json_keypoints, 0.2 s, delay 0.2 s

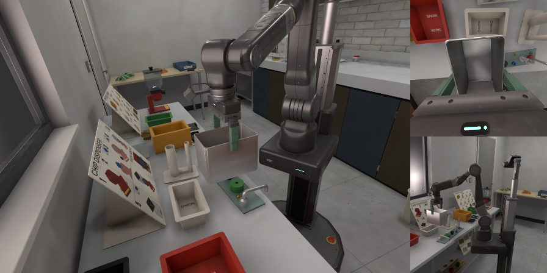R 489 -65 274, 0 0 -100, -48 -88 0, 100. Base. Camera 923 271 564, -65 -61 -45, -65 75 -9
{"arm": {"points": [488.7, -64.7, 393.6, 517.4, -11.9, 273.7, 460.5, -117.2, 273.5]}, "base": [0.0, 0.0, 0.000]}

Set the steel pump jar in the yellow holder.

{"arm": {"points": [452.4, -160.0, 395.3, 478.6, -112.2, 275.1, 426.3, -208.7, 275.5]}, "base": [0.0, 0.2, 0.000]}
